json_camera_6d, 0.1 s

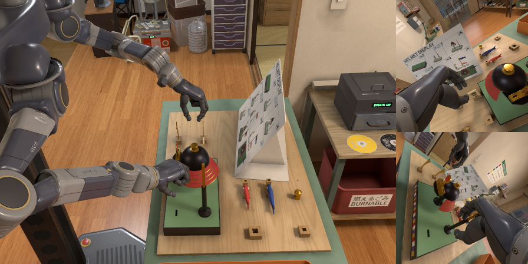R -59 158 1052, 34 65 68, 55 -73 41, 32, tips 15 23 124, 24 70 125, 6 70 125, -10 41 66, -21 39 60. L -14 -52 1263, 4 86 50, -100 3 4, 18, tips 15 -30 125, 24 -63 125, 6 -63 126, -10 -40 66, -21 -39 60. Base. Camera 975, -3 -78 -63
{"right": {"position": [-0.059, 0.158, 1.052], "rotation": [-0.762, -0.236, 0.603, 0.550, -0.726, 0.412], "gripper": 0.032, "thumb": [0.015, 0.023, 0.124], "index": [0.024, 0.070, 0.125], "middle": [0.006, 0.070, 0.125], "ring": [-0.010, 0.041, 0.066], "little": [-0.021, 0.039, 0.060]}, "left": {"position": [-0.014, -0.052, 1.263], "rotation": [-0.019, 0.505, -0.863, -0.999, 0.028, 0.039], "gripper": 0.018, "thumb": [0.015, -0.030, 0.125], "index": [0.024, -0.063, 0.125], "middle": [0.006, -0.063, 0.126], "ring": [-0.010, -0.040, 0.066], "little": [-0.021, -0.039, 0.060]}, "base": [0.000, 0.000, 0.000]}

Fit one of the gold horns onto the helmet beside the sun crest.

{"right": {"position": [-0.059, 0.158, 1.052], "rotation": [-0.763, -0.236, 0.603, 0.551, -0.725, 0.413], "gripper": 0.032, "thumb": [0.015, 0.023, 0.124], "index": [0.024, 0.071, 0.125], "middle": [0.006, 0.070, 0.125], "ring": [-0.010, 0.041, 0.066], "little": [-0.021, 0.039, 0.060]}, "left": {"position": [0.003, -0.067, 1.305], "rotation": [-0.020, 0.369, -0.929, -0.999, 0.017, 0.028], "gripper": 0.018, "thumb": [0.015, -0.029, 0.125], "index": [0.024, -0.064, 0.125], "middle": [0.006, -0.063, 0.126], "ring": [-0.010, -0.040, 0.066], "little": [-0.021, -0.039, 0.060]}, "base": [0.000, 0.000, 0.000]}
